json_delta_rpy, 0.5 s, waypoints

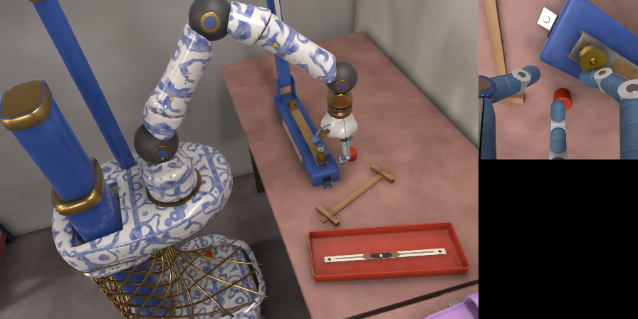R 517 -98 863, 0 1 -100, 10 99 1, 44, tips 0 -30 146, 24 21 147, -25 14 146. Camera 130 -788 1662, 11 70 -71, 94 -30 -15

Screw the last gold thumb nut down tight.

{"arm": {"position": {"x": -25.0, "y": -12.2, "z": -0.7}, "rotation": {"roll": 0.0, "pitch": -0.1, "yaw": 0.4}, "grip": 0.29, "thumb": {"thumb_x": 0.0, "thumb_y": 0.8, "thumb_z": -0.1}, "index": {"index_x": 1.8, "index_y": -9.6, "index_z": -0.2}, "middle": {"middle_x": -0.2, "middle_y": 0.0, "middle_z": -0.1}}}
